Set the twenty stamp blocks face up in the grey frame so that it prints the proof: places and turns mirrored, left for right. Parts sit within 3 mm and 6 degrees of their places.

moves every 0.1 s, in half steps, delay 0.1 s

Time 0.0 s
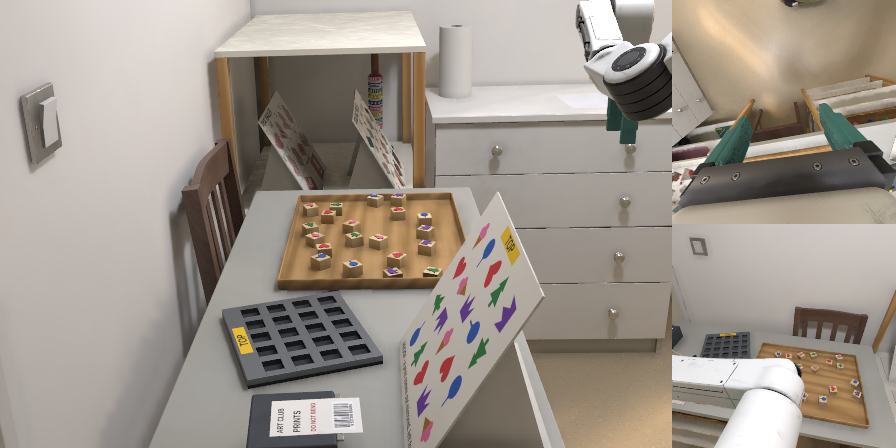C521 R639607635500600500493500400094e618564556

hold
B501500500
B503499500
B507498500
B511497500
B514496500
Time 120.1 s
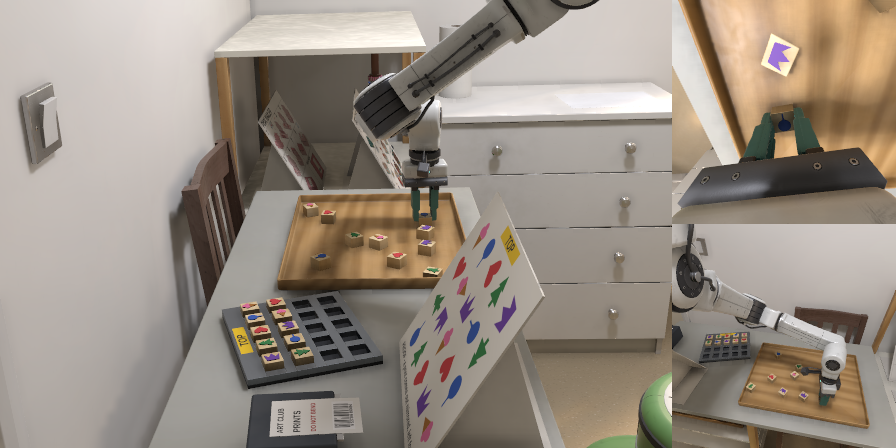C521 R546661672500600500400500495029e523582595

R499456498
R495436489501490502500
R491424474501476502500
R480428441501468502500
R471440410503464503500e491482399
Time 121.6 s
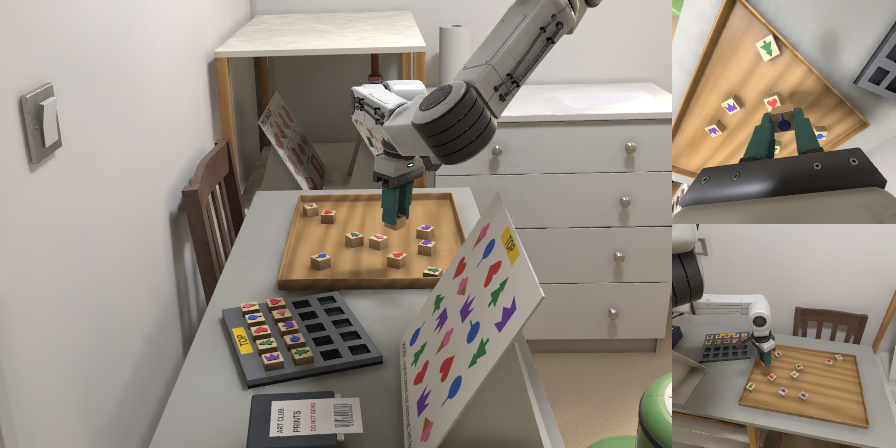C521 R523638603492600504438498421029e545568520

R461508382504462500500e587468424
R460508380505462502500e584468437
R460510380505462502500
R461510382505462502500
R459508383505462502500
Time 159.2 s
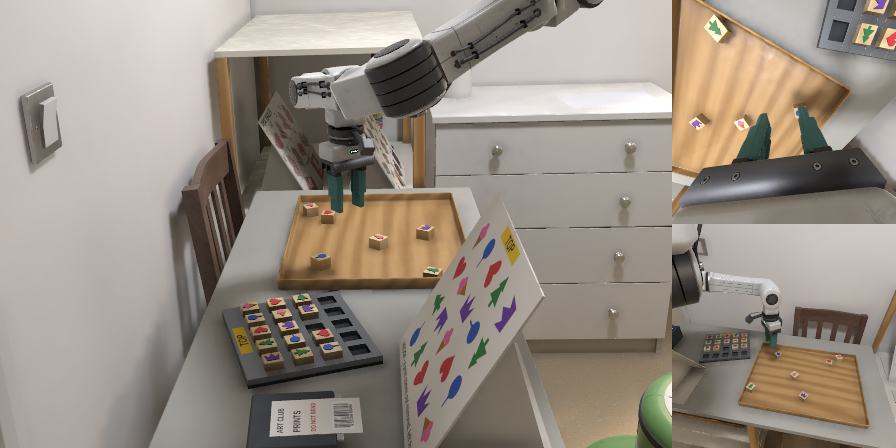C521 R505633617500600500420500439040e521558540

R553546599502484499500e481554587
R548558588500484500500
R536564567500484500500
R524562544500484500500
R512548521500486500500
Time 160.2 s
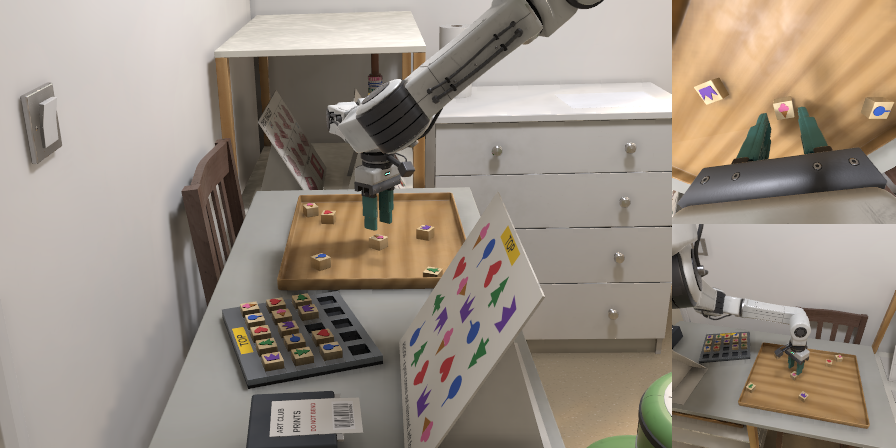C521 R518653641500600500435500424040e522575560

hold
R501514502
R501530502500498500500
R500536500
R500532500e505508507
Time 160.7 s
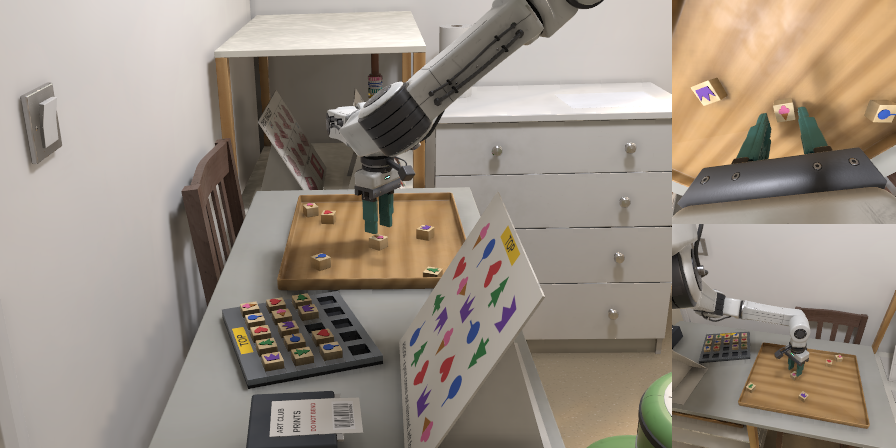C521 R518657641501600500435500424040e523578561

R500524500
R500516500
hold
hold
hold
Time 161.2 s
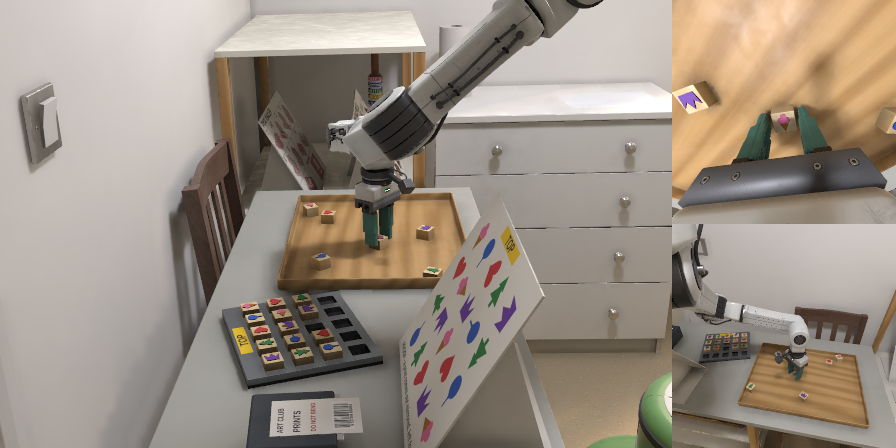C521 R518662641500600500435500424040e524578562

R500498500501500502460
hold
hold
R500500500
hold
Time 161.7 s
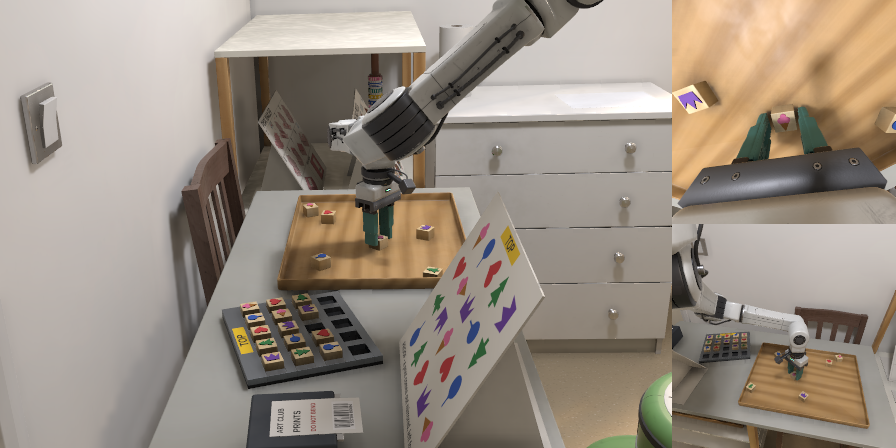C521 R518661641500600501435500424031e524578562

hold
hold
hold
R500488500
R500468500
R500444496500502500500
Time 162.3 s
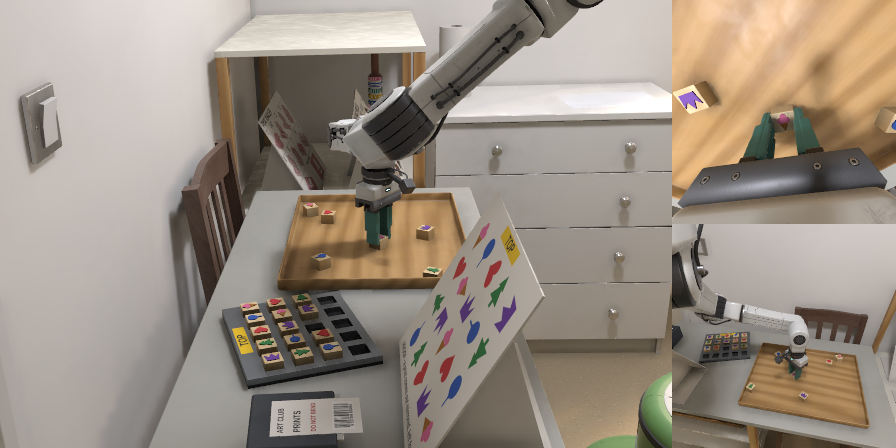C521 R518660641499600501435500424029e523577561

R501426487501508497500
R495416465503512497500e485452452
R493418435504514498500e496444425
R492430412504514498500e513446405
R491444399503514497500e530450395
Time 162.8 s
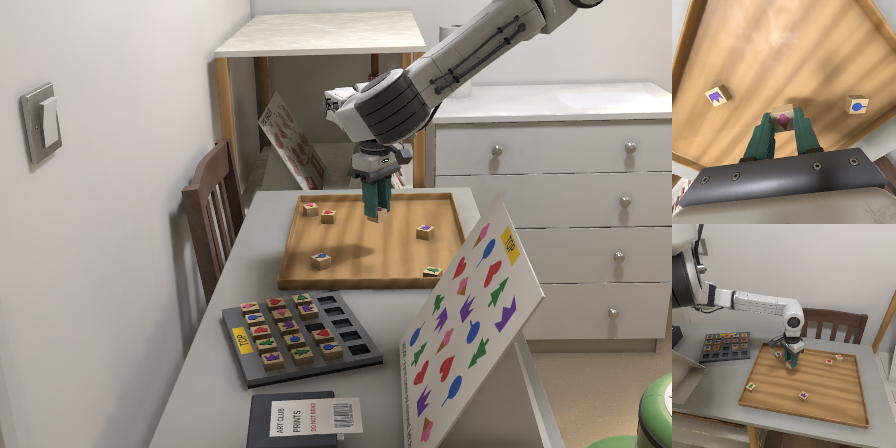C521 R517640631500600503429502430029e522565545

R487456392503514497500e543450394
R488466387504512498500e552450396
R487474386504512498500e561450401
R487478386504514498500e569452408
R488484383504514498500e577456416
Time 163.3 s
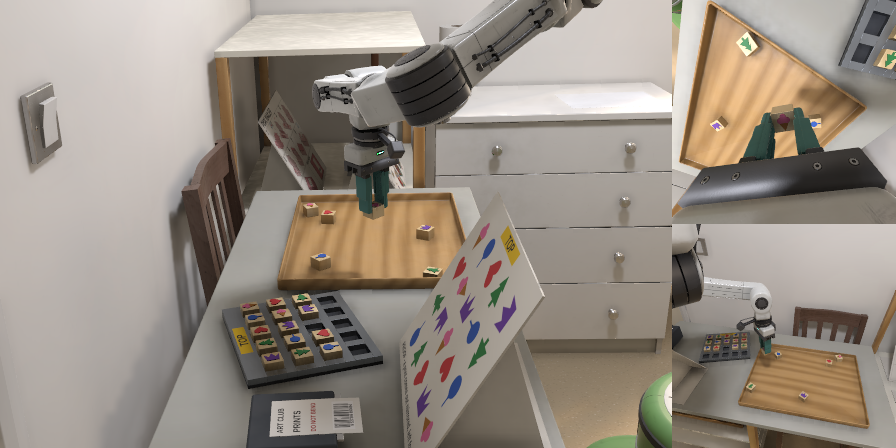C521 R514630602503600506421506439029e537552518

R488488383504514498500e579460426
R486494384504514498500e579466437
R486504384504514498500e579472446
R486512384504512500500e574482459
R486518384504512500500e568484466
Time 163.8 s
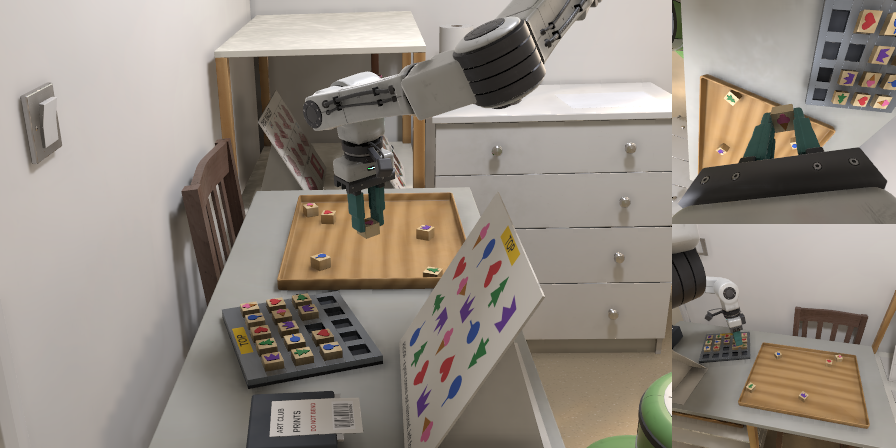C521 R510629570505599510414509450029e558544502

R487526386504514500500
R488532387504514500500
R489544391504514500500
R490556397504514500500
R492564416504514500500
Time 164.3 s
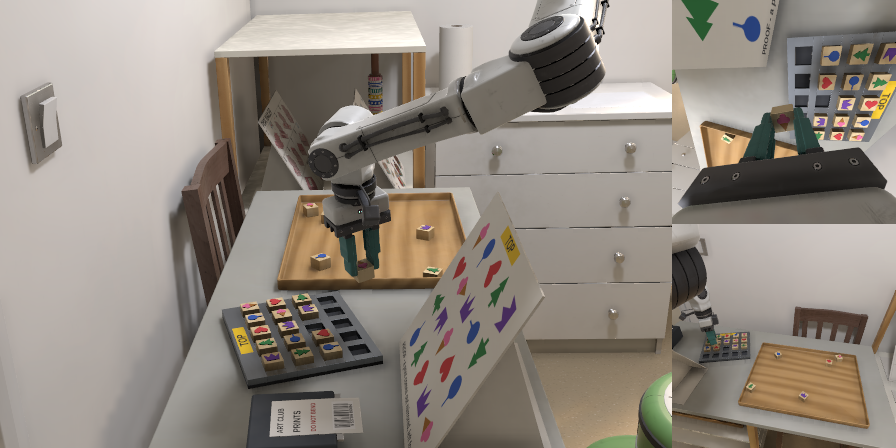C521 R507638540507599514409512461029e570547498

R492564442503514501500e500534511
R496556467503512501500e494528511
R498540486503510501500
R500524496
R500510500500502500500
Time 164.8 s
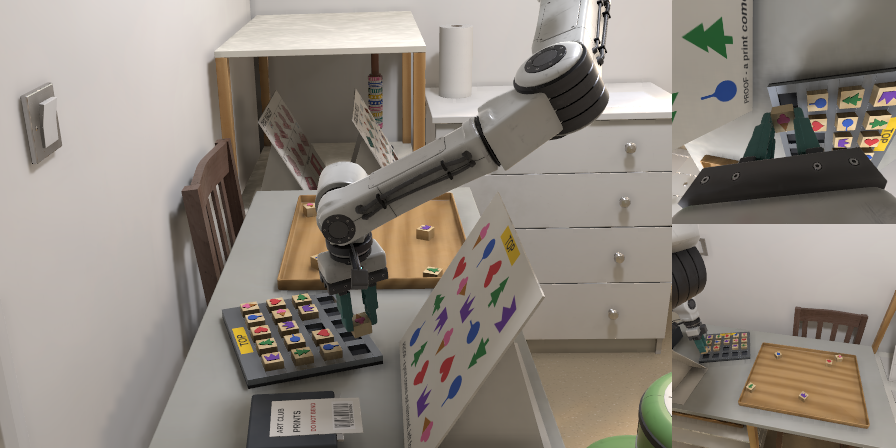C521 R505652529509598517405513472029e570555501

hold
hold
hold
hold
R498514501503502501500
R498528501
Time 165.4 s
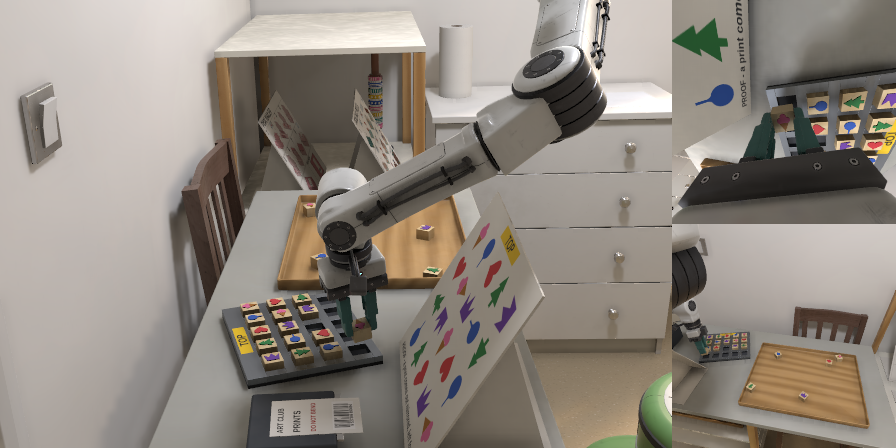C521 R505653529509598517405513472029e570556501

R501526502
R500516500
R499510498
R498506496
R498502495498500501500
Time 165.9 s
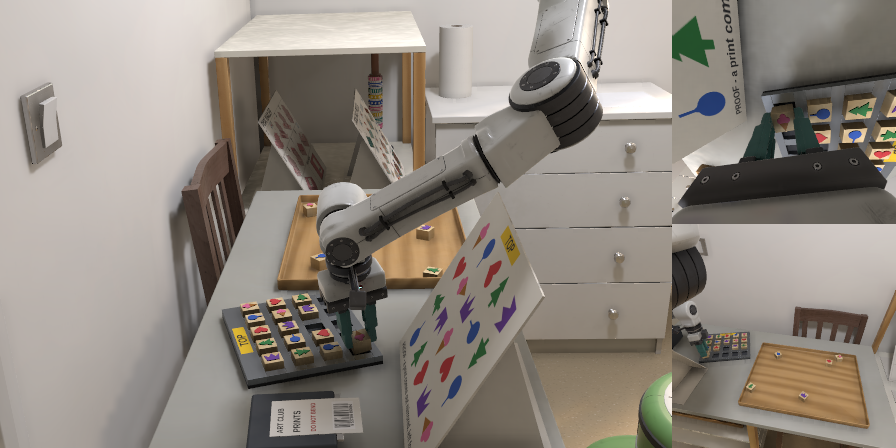C521 R505658529509598518405513473029e570559503

R496500495495500504500
R499502498488500507500
R501504502483500510500
R501506502481500511500
R502508504483500510500e491484495
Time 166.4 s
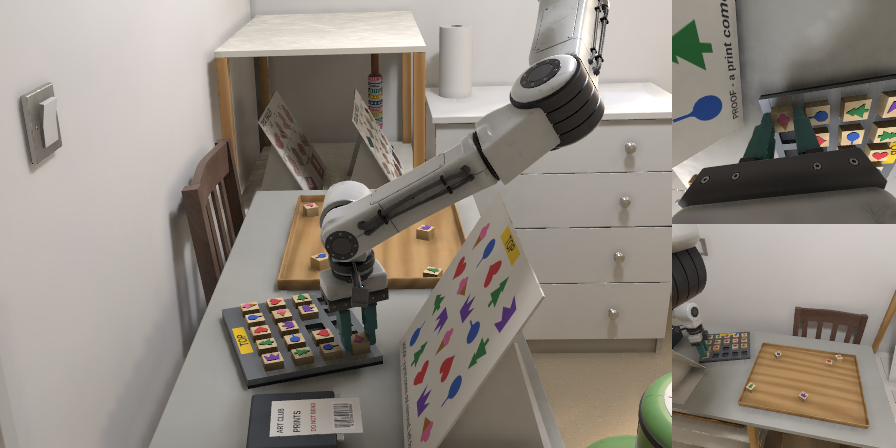C521 R505659528503600508404505472029e570557502

R502508504489500505500
R502508504
hold
hold
R503502501500500500511
hold
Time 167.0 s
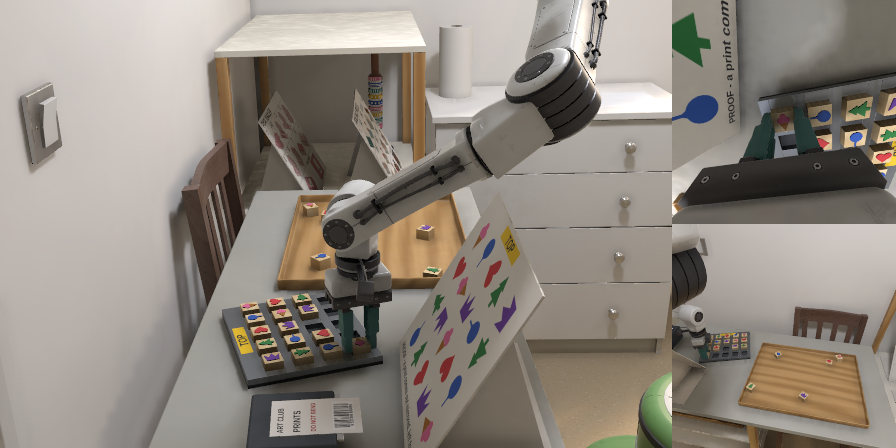C521 R505661529499600501404500472029e568556502

hold
hold
hold
R500500500
R500494500
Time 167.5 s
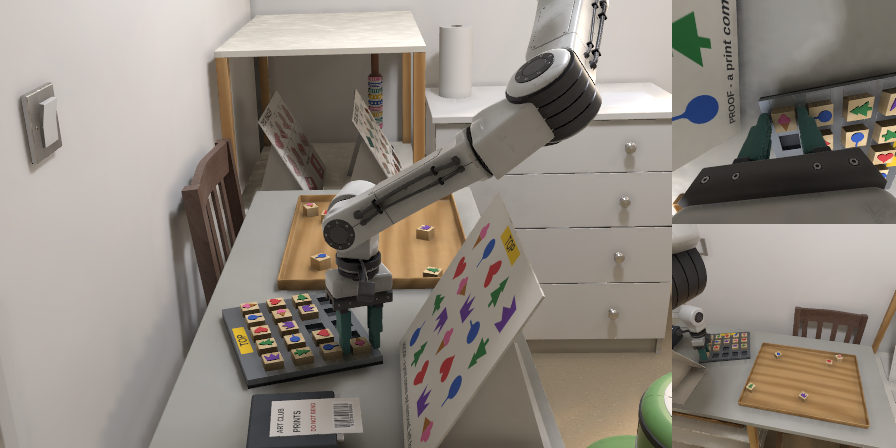C521 R505661529499600501404500472040e569556502

R500478500500504500500
R502456504500510500500
R505436515500514500500
R510424533500516500500
R520424559500518500500e494448487
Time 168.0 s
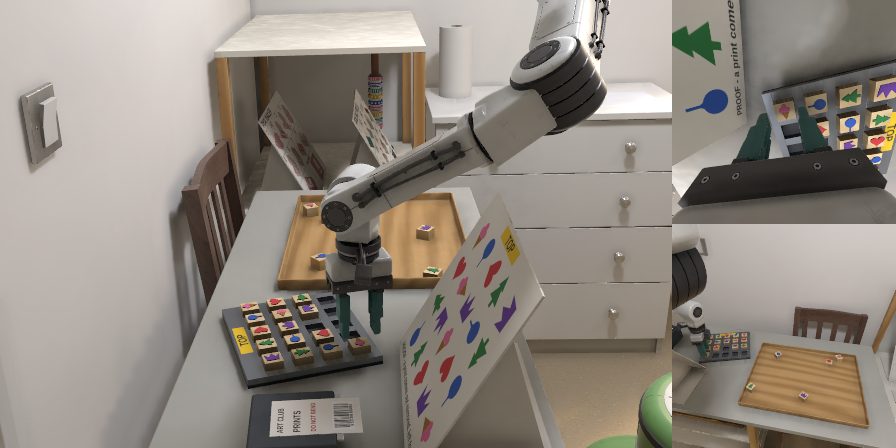C521 R506651531499600501402500480040e570548499

R526430583500518500500e483450492
R530444598500518500500
R533456605500518500500
R535466609499516498500
R536472611499516498500
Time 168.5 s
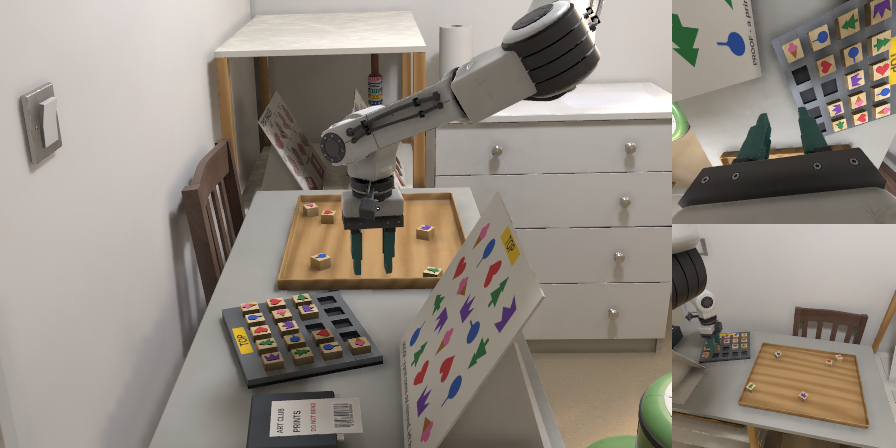C521 R513635555499600501400499496040e562541499

R537480613500518500500
R537484613500518500500
R535488614500518500500
R535490614500518500500e417530560
R537494615502516499500e418534571
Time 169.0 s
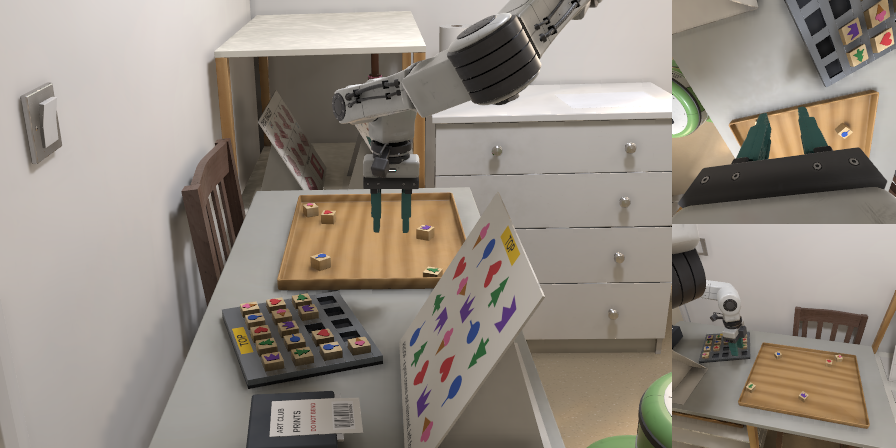C521 R523630585499600500401499512040e543547511

R537498615499516498500
R535502614499518498500
R536504615500518500500
R537506613500518500500
R537510613500518500500
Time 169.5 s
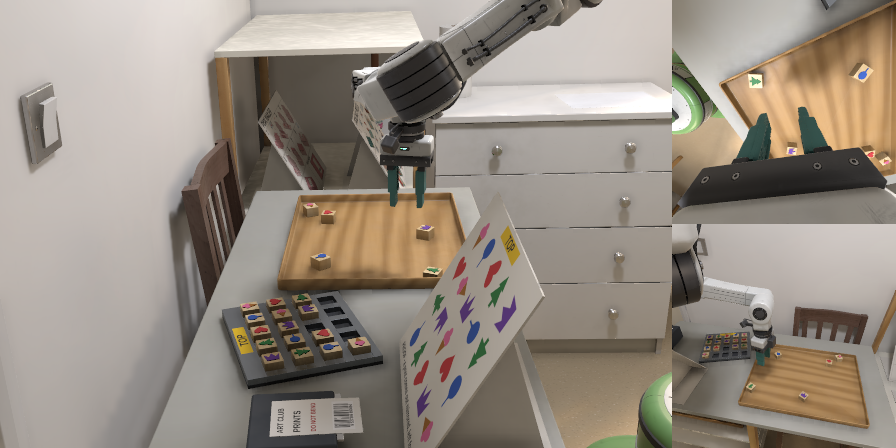C521 R533631616500600500404500528040e523559538

R534520612500516500500
R533530610500516500500
R533546604502518499500
R530558594503518501500
R522564569501516502500
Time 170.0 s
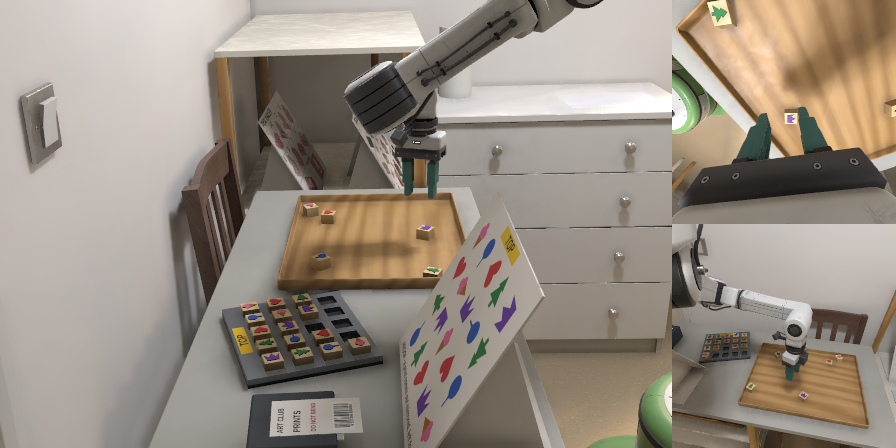C521 R542639645500600500410500543040e517571569

R513564545500516500500
R505550522500514500500e503514527
R501532508503510501500e501504513
R501516502
R500504500500500500500
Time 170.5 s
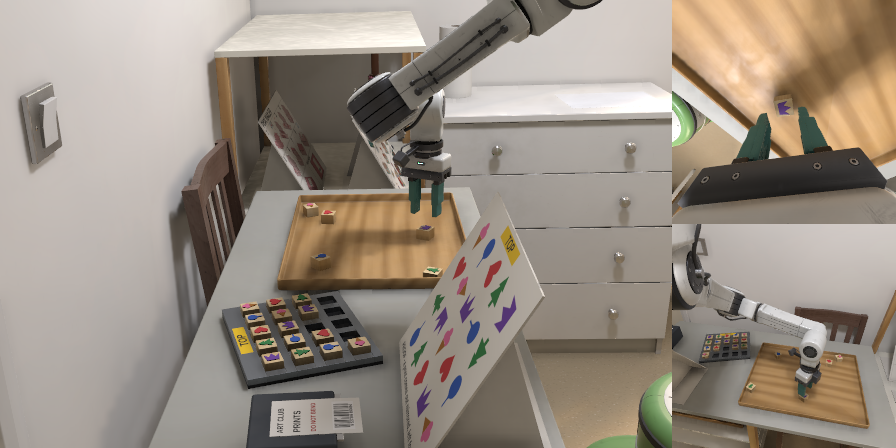C521 R545652653500600500415500553040e518575577

hold
hold
hold
R501516497
R500532496
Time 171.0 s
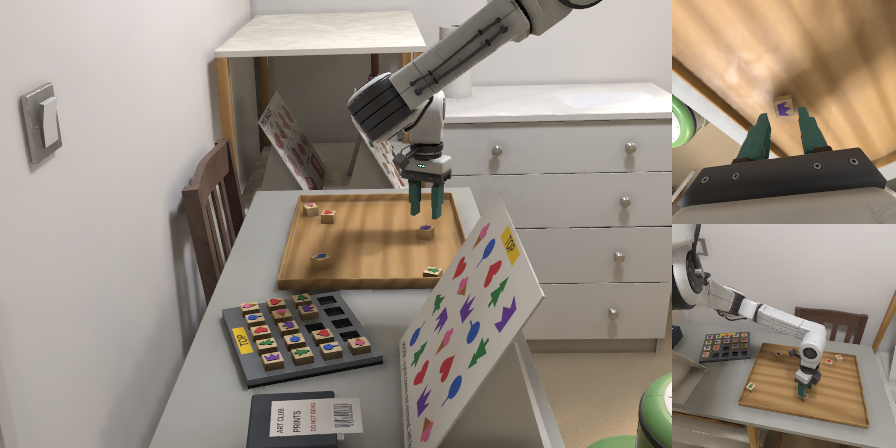C521 R545653653500600500415500553040e518576577

R498538496
R500534500
R500524500
R502514499
R500506500
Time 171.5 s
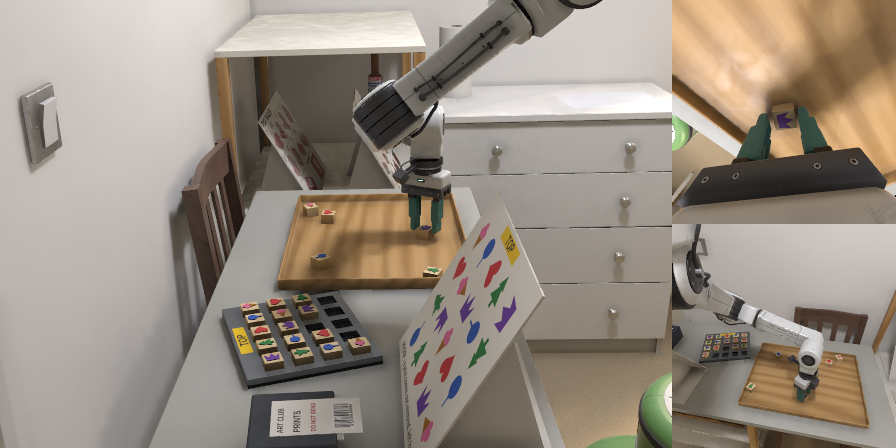C521 R544661653500600500415500553040e521579577

hold
hold
hold
R500500500502502499460
hold
R500500500500500500500
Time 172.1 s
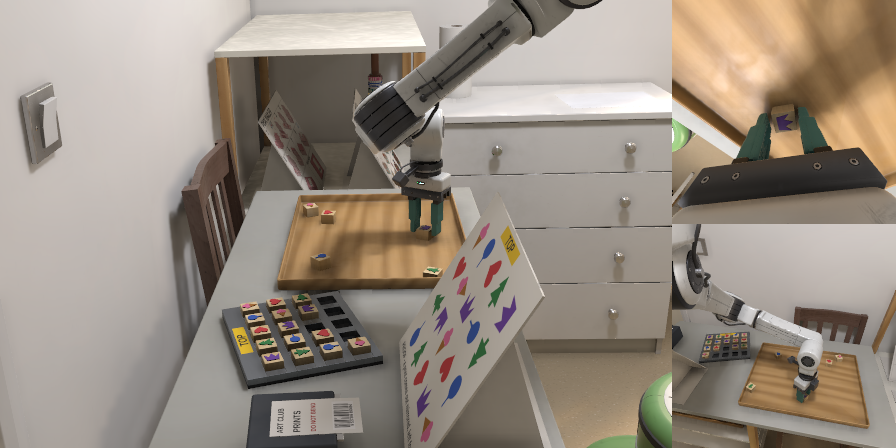C521 R544662653500600501416500554039e521579576

hold
hold
hold
R502488499
R502466499
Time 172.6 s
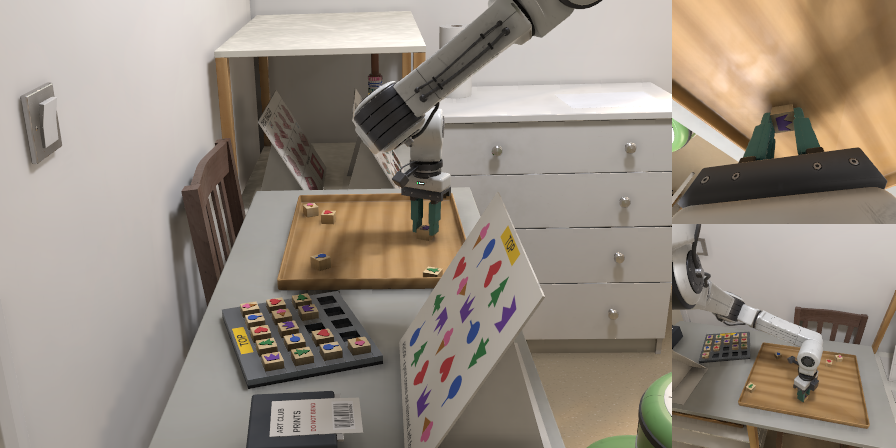C521 R545661653500600500416500554029e521579577

R498444495500496500500
R494426487502488499500
R486416464503482497500
R475418434503480497500
R465428411503480497500e501450388
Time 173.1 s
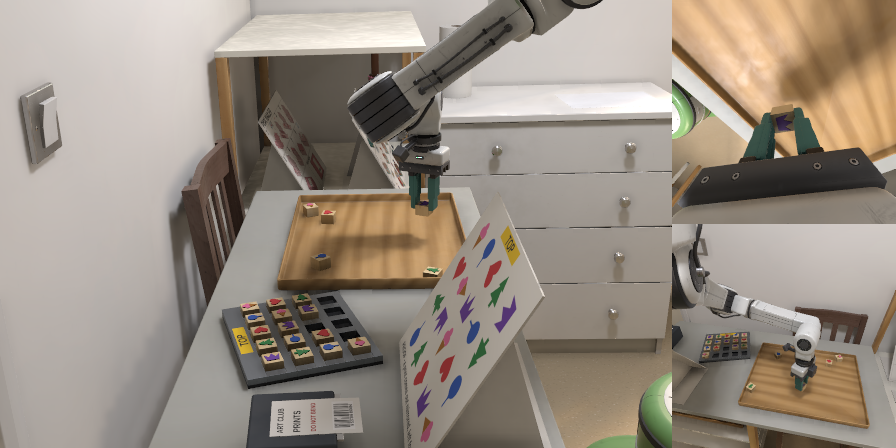C521 R541642645501600503410500544029e518571565

R461444397503480497500e515448375
R461458391503480497500e532450370
R459466387503480497500
R456474386503480497500
R455480384503480497500
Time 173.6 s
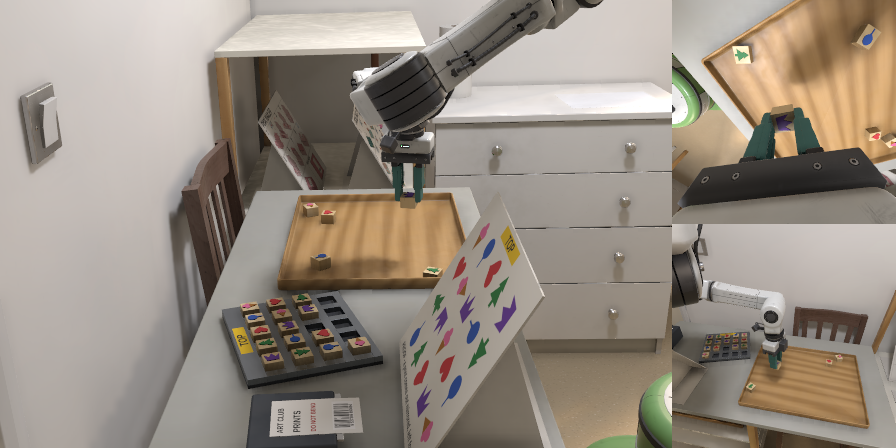C521 R530631616503600506403501526029e528558531

R455484384503480497500
R455488384502480495500
R455494384502480495500
R456500381503480497500
R456508381503480497500
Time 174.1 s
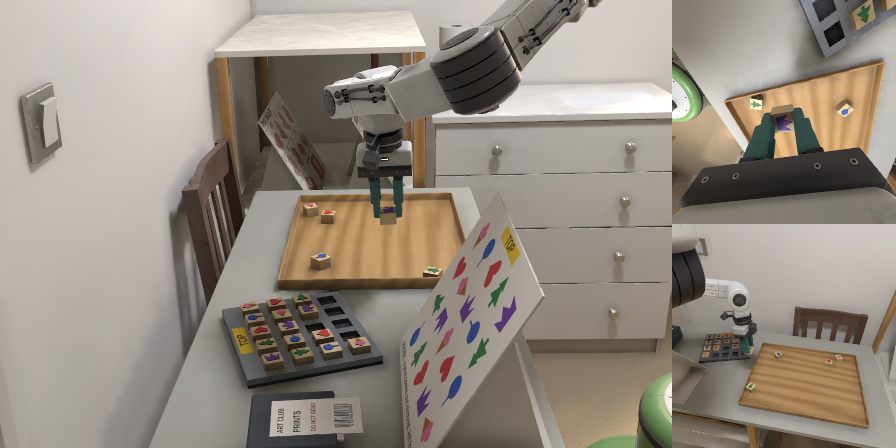C521 R518628585506599510400505508029e550547507

R455516384503480497500e566484462
R456526386503480497500e554492474
R457534388502480495500
R459546393502480495500
R460560400501480497500
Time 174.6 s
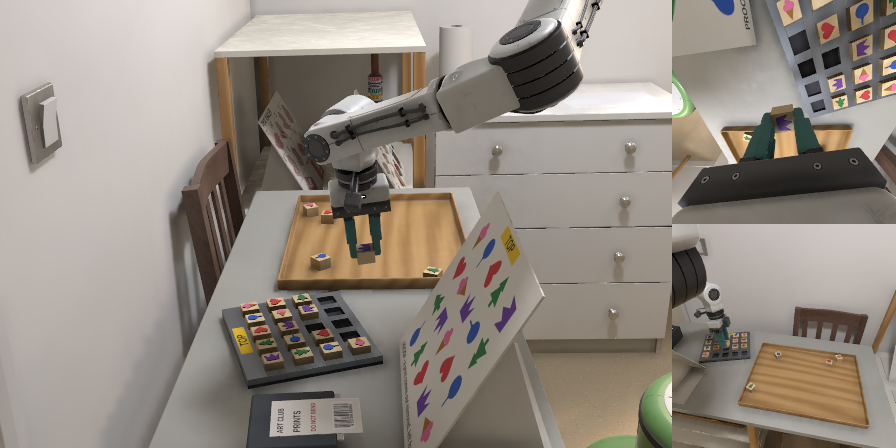C521 R507636554508599514401510489029e564547501

R470566417501480497500
R479566443500480496500
R489558470500484496500e493532514
R494542487501488497500e491522510
R498524496
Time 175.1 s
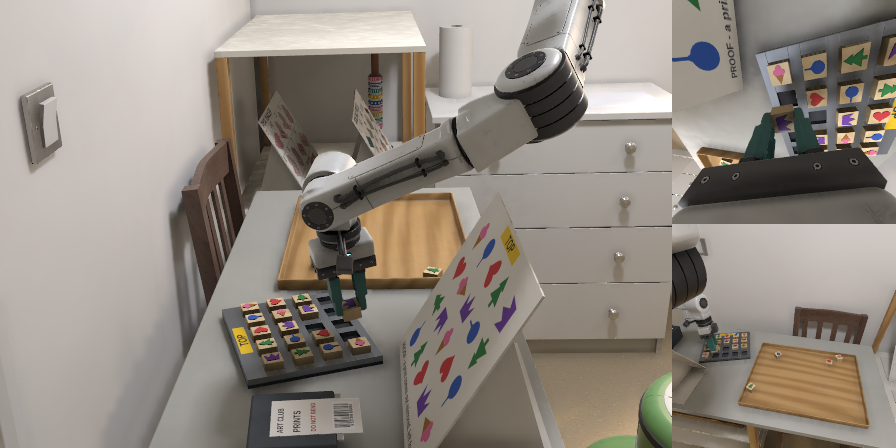C521 R501652540509598517404514474029e564557503

R500510500500498500500
hold
hold
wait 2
R499512498
R499524498503498501500
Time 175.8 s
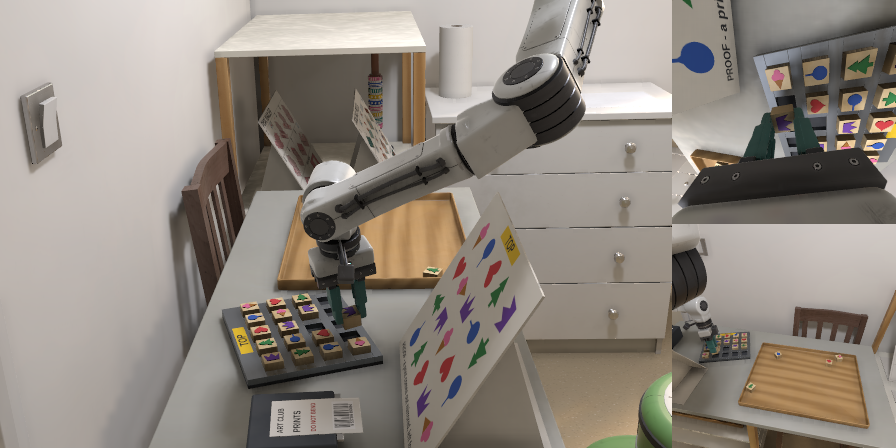C521 R501654540509598517405514473029e564558504

R500524500
R502516499
R499508498
R498504496
R498502495496500502500
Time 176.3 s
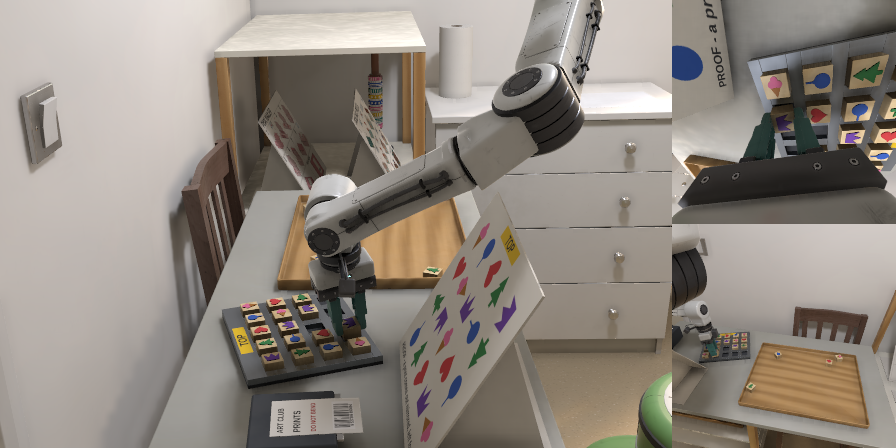C521 R501658540509598518405513473029e565561505

R498502496493500503500
R499504498488500507500
R499506498483500510500
R500506500481500511500
R500508500483500510500
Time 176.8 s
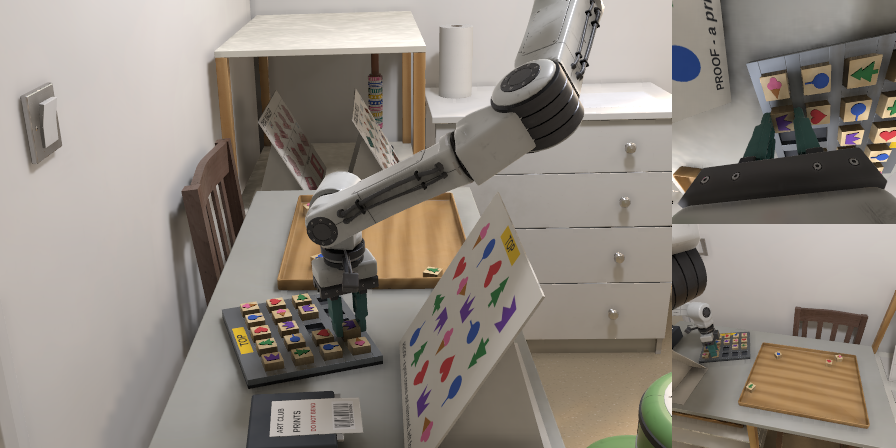C521 R501659540502600506404504472029e564559505

R501508502488500507500
R501508502495500502500
hold
hold
hold
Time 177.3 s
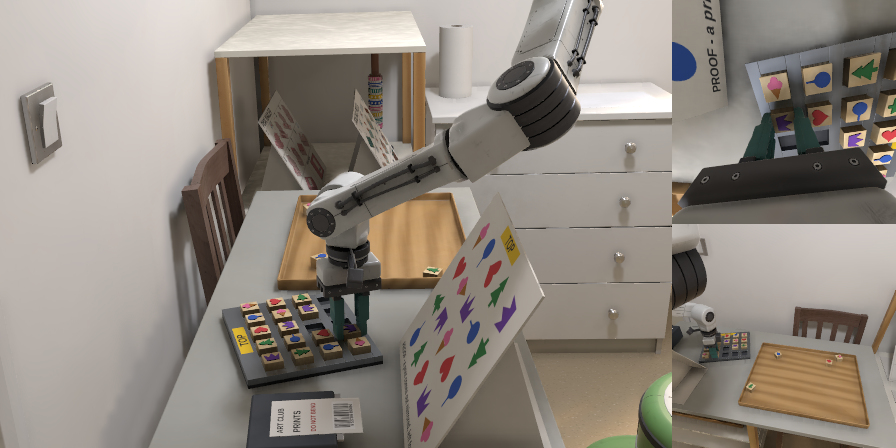C521 R501661540500600501404500472029e563559505

R500500500500500500511
hold
hold
hold
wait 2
R501488502500498500500
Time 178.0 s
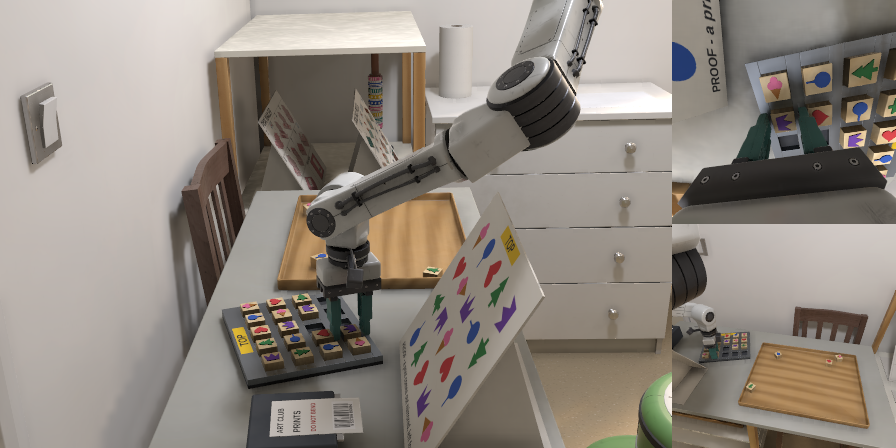C521 R501661540500600501404500472040e563559505

R501468502500492500500e500476491
R500446509500486500500
R498430525500482500500
R496424554499478498500
R493424584499478498500
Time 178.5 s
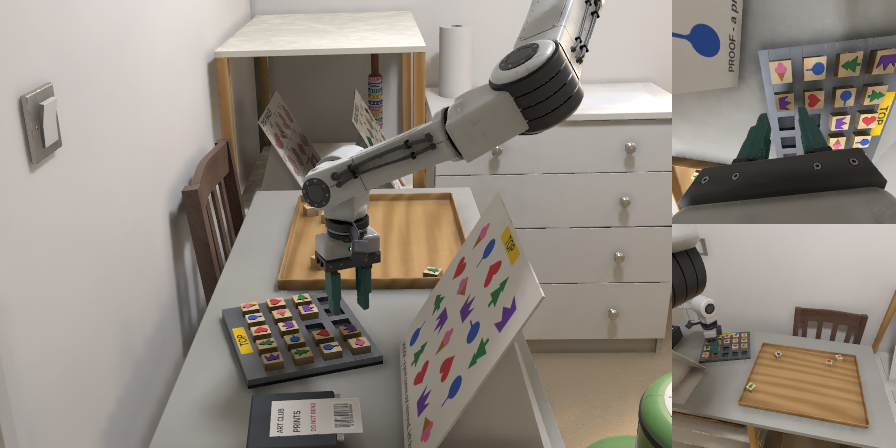C521 R501647546499600501409500459040e562551503

R492434606502478499500e448482516
R493446617502478499500
R492458621499476498500
R491466624499476498500
R490472627500478500500e420516562
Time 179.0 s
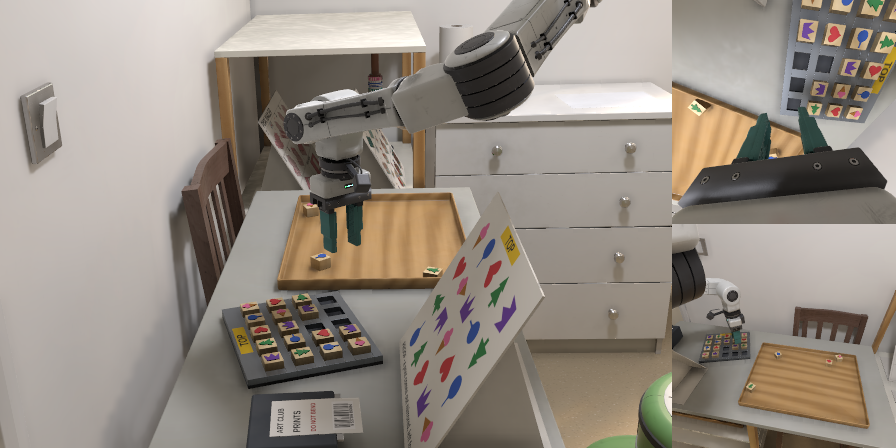C521 R499633577500600501419501441040e545551511

R490476627500478500500e420516570
R491480629500476500500e422520580
R491484629500476500500e426522590
R491490629500478500500e431522596
R491494629500478500500e436520603
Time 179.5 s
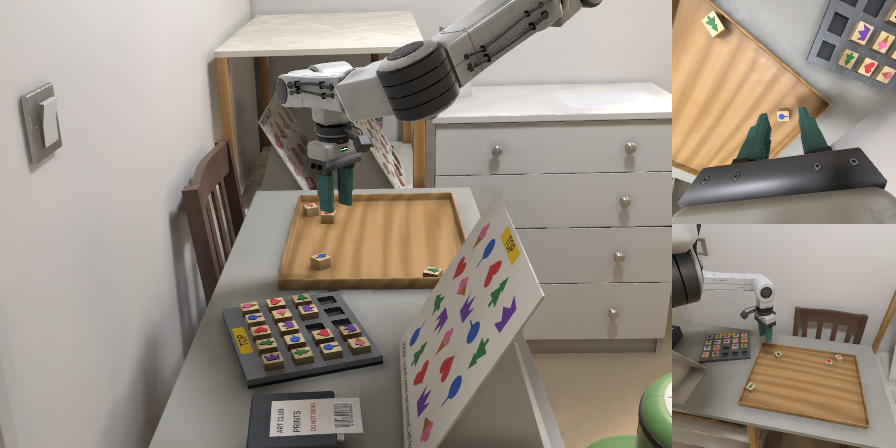C521 R496628611500600500434500425040e524556534

R491500629500478500500e443520608
R491506629500476500500e453520612
R491512629501476502500e462520617
R491518629501478502500e472518620
R490526627500478500500e480518623
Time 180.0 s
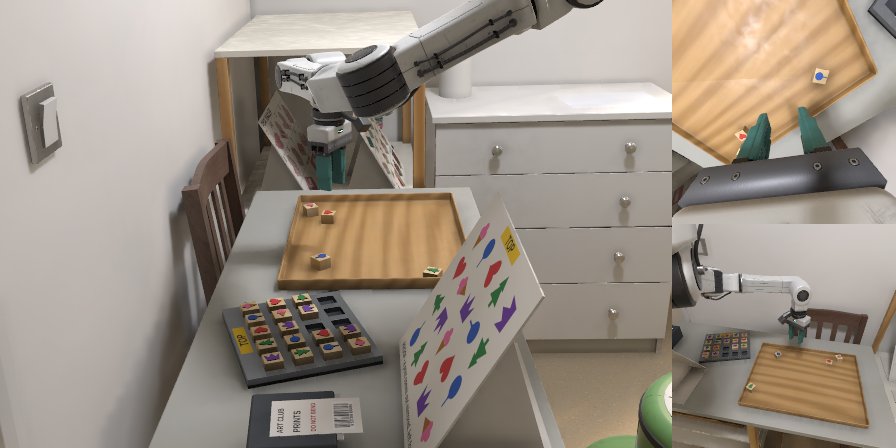C521 R494630646500600500451500413040e512561566

R491532624500478500500e489516625
R492542620501478502500e499516623
R490554616503478501500e512518621
R492562595503478501500e521522607
R492564567501478502500e525520581
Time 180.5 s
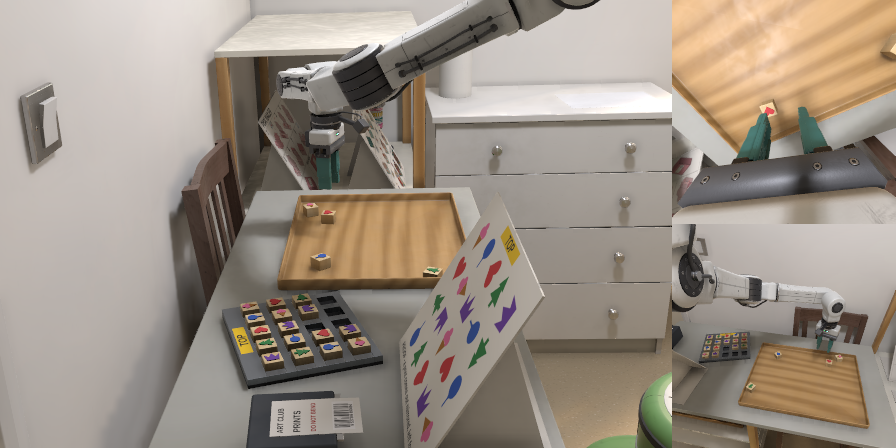C521 R492643676501600500470500405040e513566599

R495556537501480502500
R496540517501486502500
R495524504
R496510500501498502500
hold
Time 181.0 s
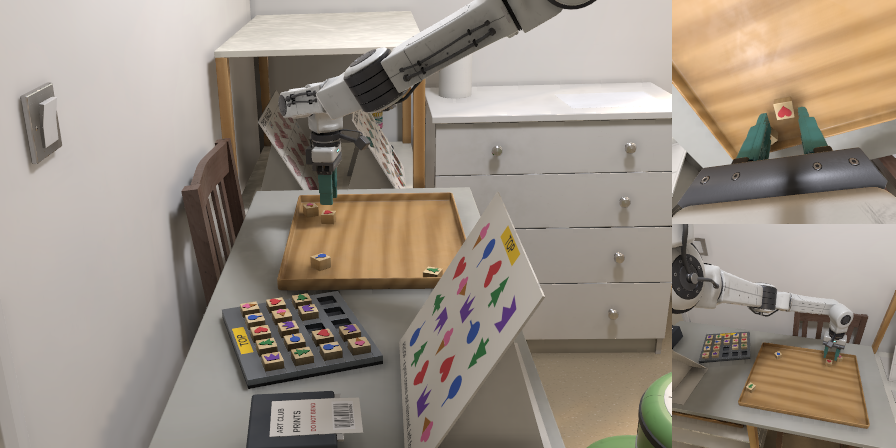C521 R492652682500600500481500402040e517569607

hold
hold
hold
R501514502
R499530503
R499538503
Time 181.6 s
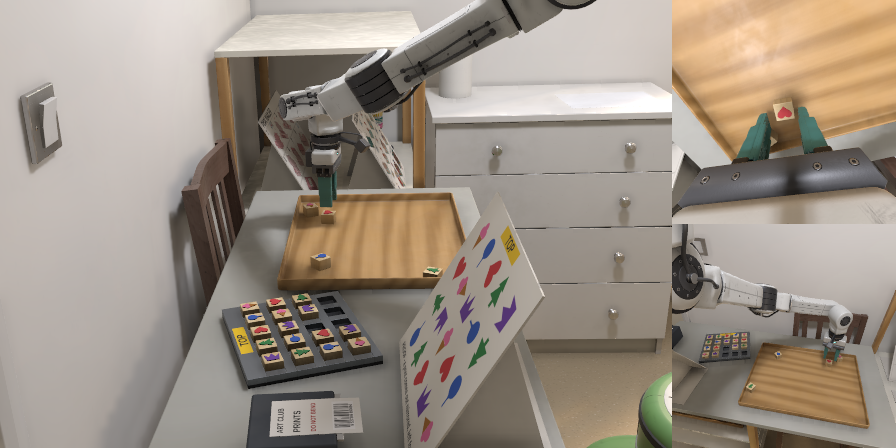C521 R492656682500600500481500402040e518571608

R499534498
R500524500
R500514500
R500506500
hold
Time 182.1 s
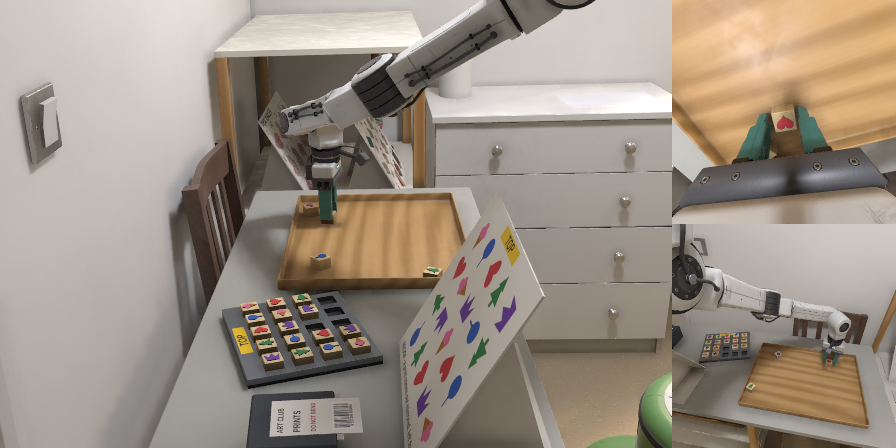C521 R491661682500600500481500402040e520573610

hold
R500500500500500500460
hold
hold
hold
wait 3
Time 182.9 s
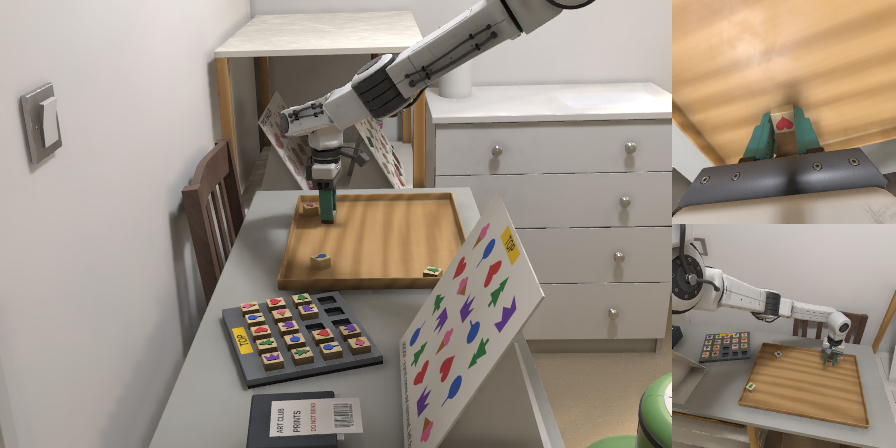C521 R491662682500600500481500402029e520573610

hold
R500494500
R500478500
R499456498
R500434489502508499500e473474464
R503418477504518498500e467468445
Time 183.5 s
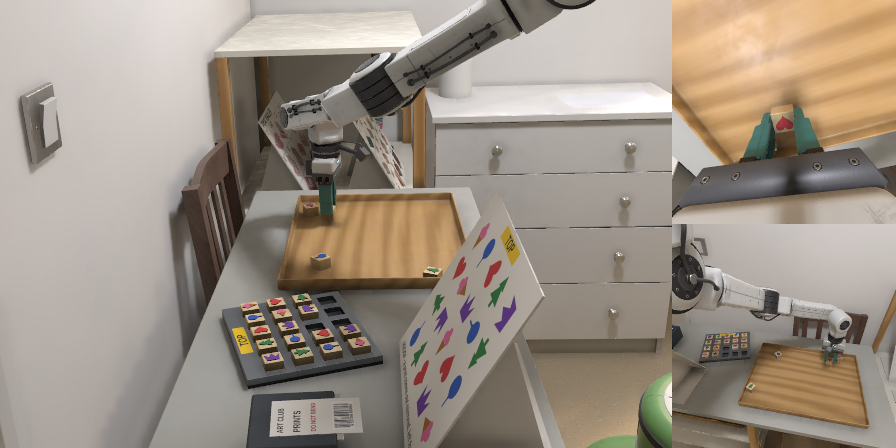C521 R491655682500600500480500402029e517570606

R503414448504524498500
R507420421503524497500
R508432398503524497500
R507444388503524497500e493482376
R507456383504524498500e504482376
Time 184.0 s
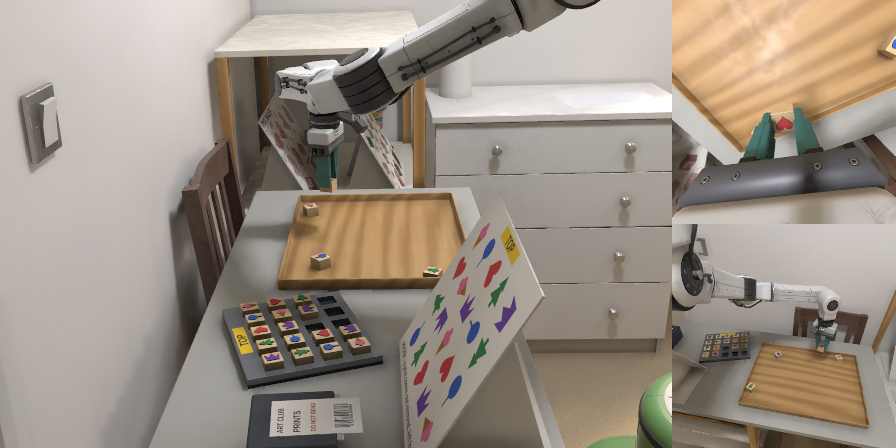C521 R492635663501600504460504408029e512564578

R507464381504524498500e515484375
R507474377504524498500e527488377
R508480374504524498500e537488381
R508486374504524498500e546488386
R507490377504526498500e553486392
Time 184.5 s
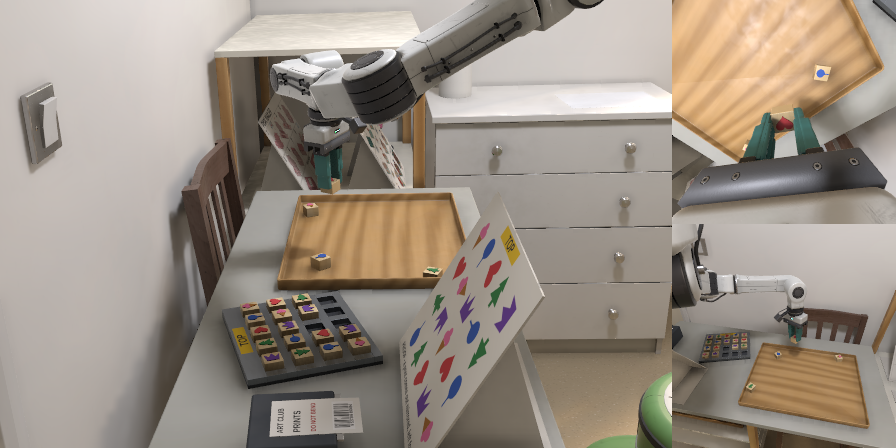C521 R494627631503600508441508420029e520561545

R509496376504524498500e560486397
R506500375504524498500e566486403
R506506375504524500500e572486409
R507512377504524500500e574486419
R508518379504524500500e576490429
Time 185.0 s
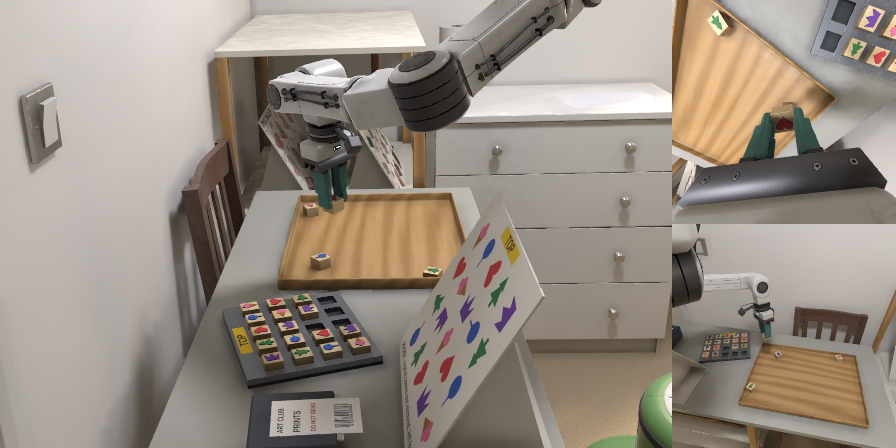C521 R496627598505599511424511435029e538557520

R508524379504524500500e576490438
R507534383504522500500
R506542386505522502500
R506554390505524502500
R506564399505524502500
